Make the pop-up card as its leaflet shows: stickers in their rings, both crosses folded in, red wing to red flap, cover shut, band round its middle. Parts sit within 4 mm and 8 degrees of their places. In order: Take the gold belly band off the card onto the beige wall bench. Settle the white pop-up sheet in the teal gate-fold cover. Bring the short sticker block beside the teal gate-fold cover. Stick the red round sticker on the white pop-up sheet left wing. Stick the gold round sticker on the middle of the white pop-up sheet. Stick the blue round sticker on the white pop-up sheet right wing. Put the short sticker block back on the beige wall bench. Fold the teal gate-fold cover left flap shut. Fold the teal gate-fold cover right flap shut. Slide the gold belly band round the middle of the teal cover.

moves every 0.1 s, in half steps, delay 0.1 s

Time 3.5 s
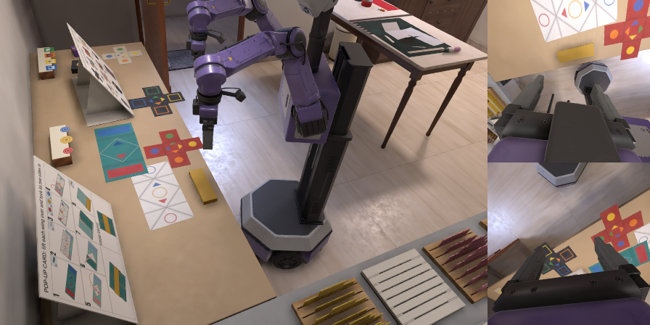C542 R468673571500600500503500400094e520629636 L487668460500600500497500600094e544616521

hold
R500496500 L500498500
R500490500e500490500 L500490500e500490500
R500480500e500478500 L500478500e500478500
R500468500e499466502 L500466500e500466500
R502456501e500456500 L502456501e500456500
R502444501e501450498 L502446501e501450498
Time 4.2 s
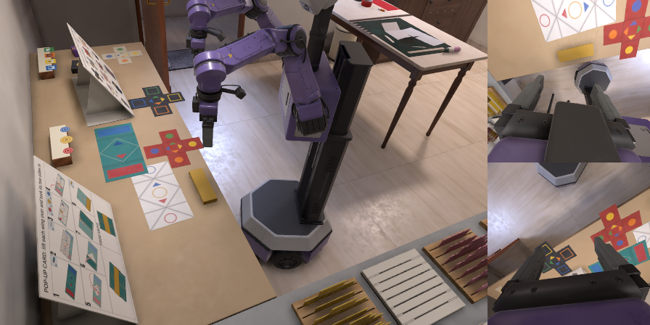C542 R468669571500600500503500400094e520624636 L487664460500600500497500600094e544611521

R500434500e502444497 L500436500e502446497
R500436500e502444497 L500436500e502446497
R500442500e501446498 L500442500e501446498
R500448500e500448500 L500446500e500448500
R500448500e500448500 L500448500e500448500
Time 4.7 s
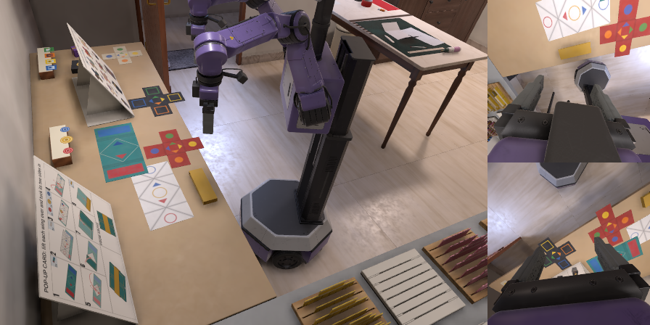C542 R468656571500600500503500400094e520613635 L487651461500600500497500600094e545599521

R500450500e500448500 L500448500e500448500
R500448500e500448500 L500448500e500448500
R500450500e500448500 L500450500e500448500
R500446500e500448500 L500448500e500448500
R500450500e500448500 L500450500e500448500
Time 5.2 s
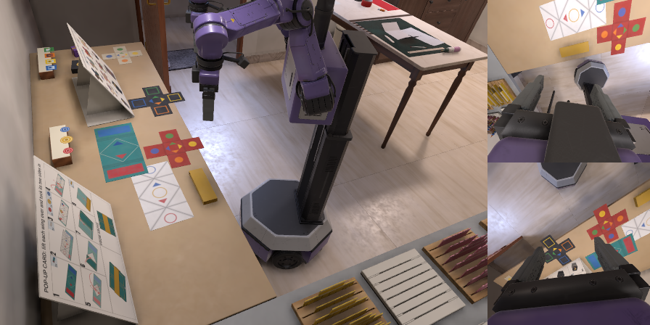C542 R468645571500600500503500400094e520601635 L487640460500600500497500600094e545588521

R500446500e500448500 L500446500e500448500
R500450500e499448502 L502448501e500448500
R500448500e499448502 L502448501e500448500
R502448501e500448500 L502448501e500448500
R502446501e500448500 L500448500e500448500
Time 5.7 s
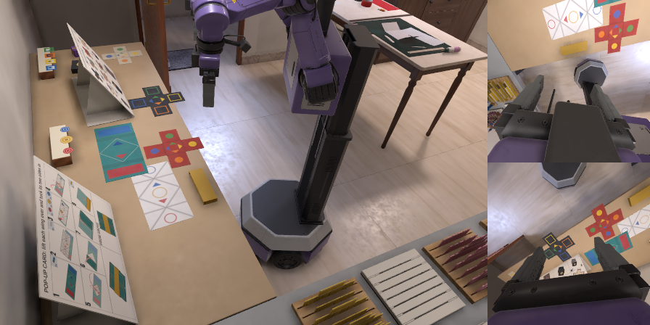C542 R468634570500600500503500400094e520590635 L487629461500600500497500600094e545577521

R500448500e500448500 L500448500e500448500
R500448500e500448500 L500448500e500448500
R500450500e500448500 L500448500e500448500
R500448500e500448500 L500448500e500448500
R500448500e500448500 L500448500e500448500
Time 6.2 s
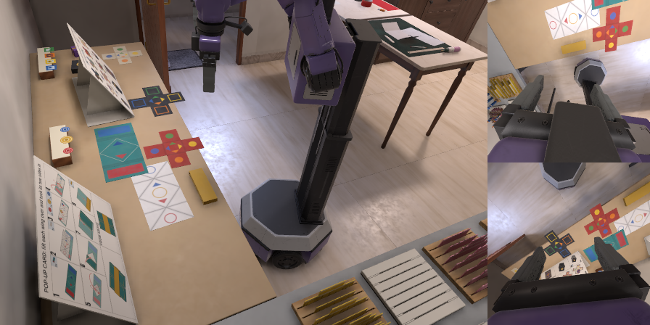C542 R468623571500600500503500400094e520579635 L487618461500600500497500600094e545566521

R500450500e499448502 L500450500e499448502
R500456500e498450503 L500456500e498448503
R500466500e496456505 L500466500e496454505
R500476500e498470503 L500478500e498470503
hold
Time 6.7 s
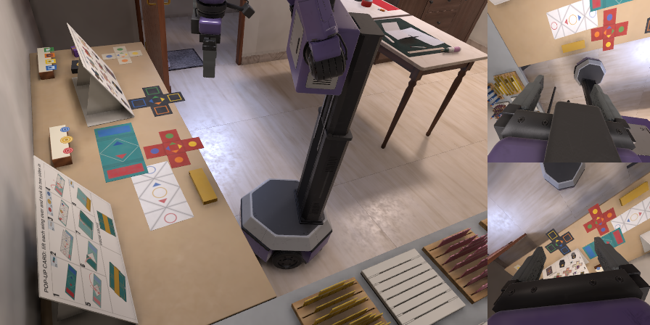C542 R468613570500600500503500400094e519569636 L487608460500600500497500600094e544556521

hold
hold
B502500501
B509500508
B521500520
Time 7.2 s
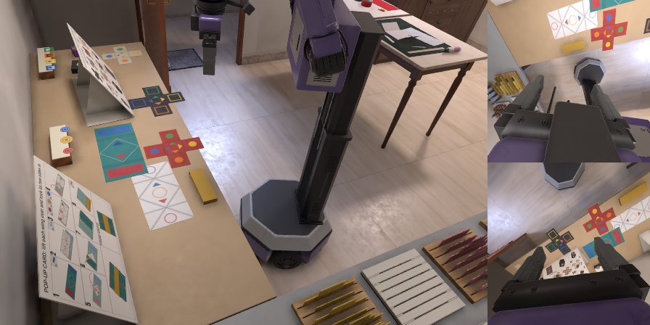C542 R467612570500600500503500400094e518569635 L487607460500600500496500600094e543555521

B535501534
L489504495 B547502545
R486506492 B556503553
L493504493 B562503557
B565503560
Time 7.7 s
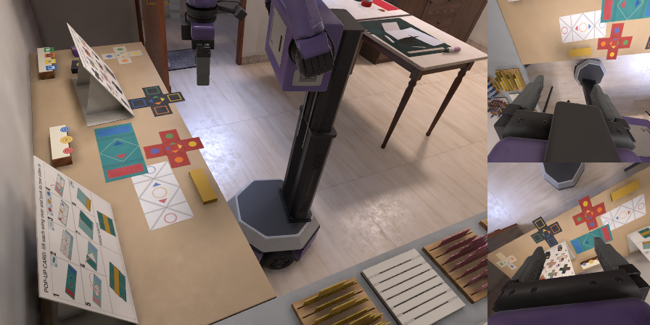C542 R444612547500600500520500402094e484569620 L481607442500600500480500598094e528555512

B565504560
B562503558
B555503550
B545502541
R505498504 B534501531
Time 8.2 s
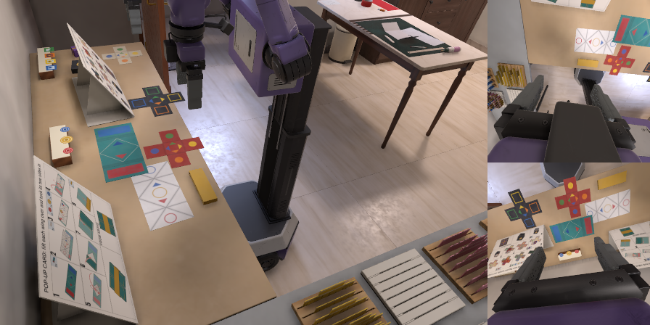C542 R421613515500600501538500408094e447569594 L478608419500600500462500592094e511555497

L508496506 B520501517
B508500509
R507494510 L506494509 B500500509
B499500518
L503498502 B499500530
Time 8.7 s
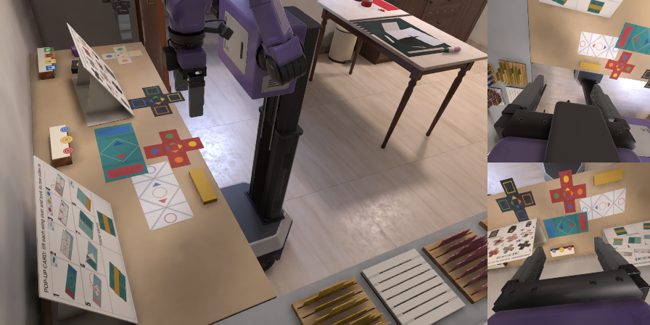C542 R419612508500600500543500410094e440569588 L481607415500600500457500590094e509555494

R500502493 B500500542
L500504493 B500500551
B500500560
L506498499 B500500567
B500500574
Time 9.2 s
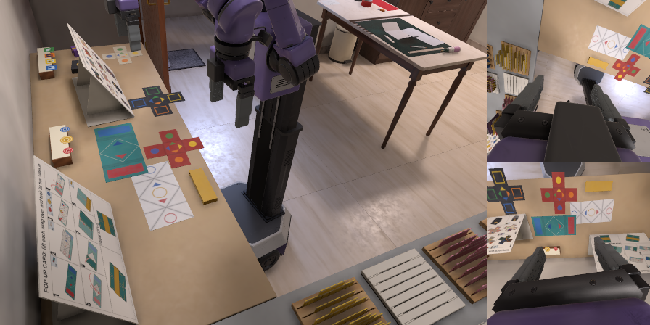C542 R430613487500600500559500419094e436569570 L508608407500600500441500581094e522555491

R503498500 B500500578
B500500582
L501502498 B500500583
B500500584
B500500582
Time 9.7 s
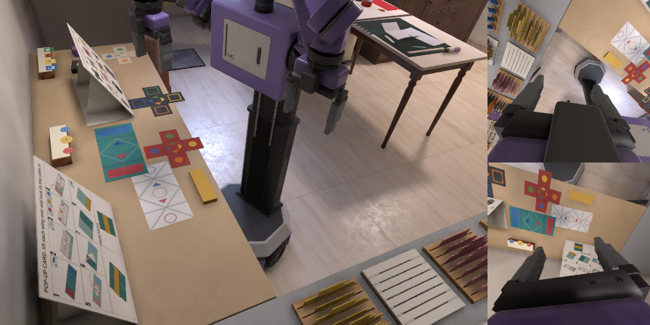C542 R455612461500600500580500440094e436569542 L553608407500600500420500560094e541555490

B500500579
B500500574
B500500569
B500500562
L497498500 B500500553
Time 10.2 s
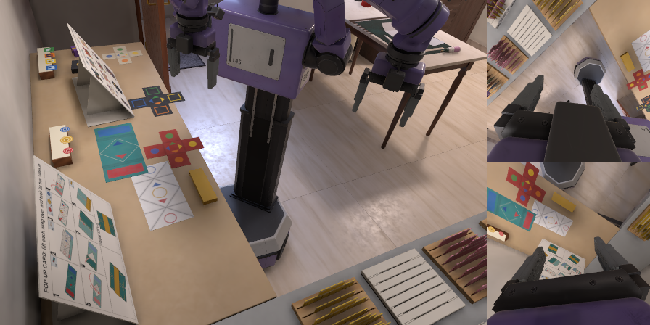C542 R482612444500600500593500462094e443569518 L591608418500600500407500537094e558555495

R498500503 B500500543
B500500532
L494498501 B500500521
R494498501 B500500510
R494500501 L494500498
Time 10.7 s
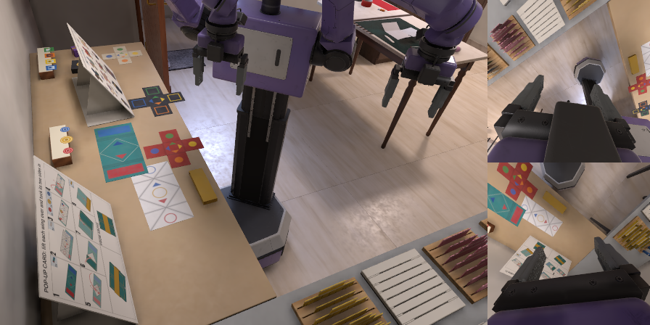C542 R494612440500600500596500472094e448569509 L605607425500600500404500527094e564555498

hold
hold
hold
hold
R483528517500508500460
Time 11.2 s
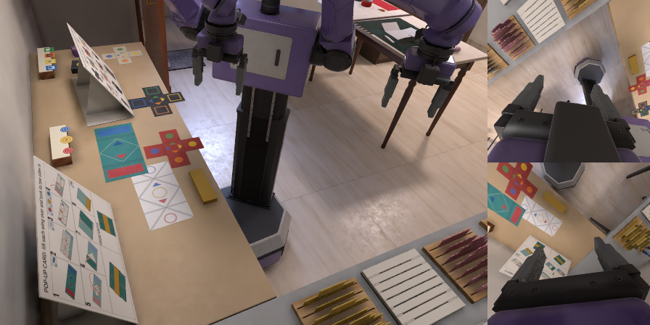C542 R494612440500600500596500472094e447569509 L604607425500600500404500528094e564555498

R462558532500514500460
R439590550500522500460
R428606559500526500460
R423616565500528500460
R426618568500530500481
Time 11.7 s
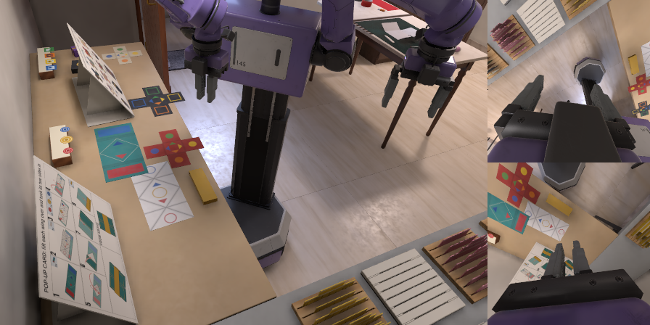C542 R482630450500600500591500458008e430573516 L604607425500600500404500528094e564555498

R426618568500530500500
R427616566501530498500
R425618566501530498500
R425618566501528498500
R425618566502528501500
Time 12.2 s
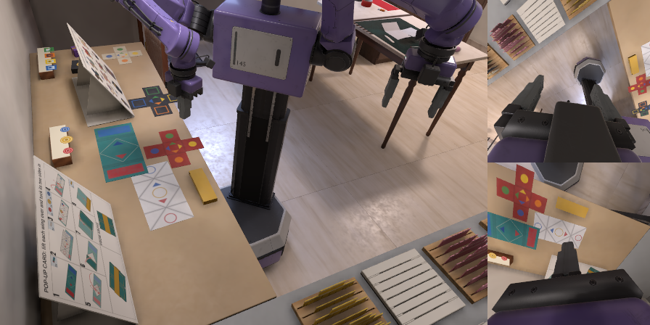C542 R466656464500600500579499439000e412584527 L604607425500600500404500528094e564555498

R425618566502528501500
R425616566502530501500
R426616565500530500500
R426618565500530500500
R425618566500530500500
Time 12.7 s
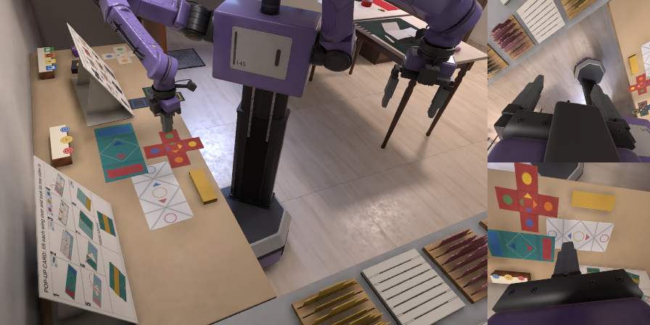C542 R449682478501600500564500423000e400597540 L604607425500600500404500528094e564555498

R425618566499530502500
R429612564499528502500
R437598556500524503500
R450578545502518501500
R468546527502512501500
